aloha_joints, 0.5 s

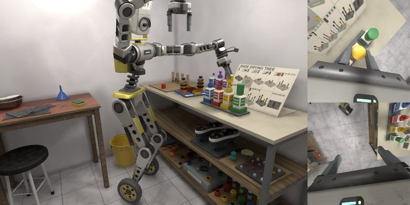R joints 155 31 -128 76 -41 107 68, 406 -225 1291, 0 0 -100, 57 82 0, 110. L joints 88 8 -78 51 -112 78 33, 654 50 1010, 40 -7 -91, -18 -98 0, 40. Torso joints 413. Base. Camera 704 -1265 1231, -39 87 -30, 92 39 -4
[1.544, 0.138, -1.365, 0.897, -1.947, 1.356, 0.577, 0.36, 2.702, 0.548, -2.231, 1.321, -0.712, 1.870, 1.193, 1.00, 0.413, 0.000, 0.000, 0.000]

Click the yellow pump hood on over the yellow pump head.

[1.476, 0.143, -1.394, 0.906, -1.980, 1.289, 0.597, 0.01, 2.702, 0.548, -2.231, 1.321, -0.712, 1.870, 1.193, 1.00, 0.413, 0.000, 0.000, 0.000]
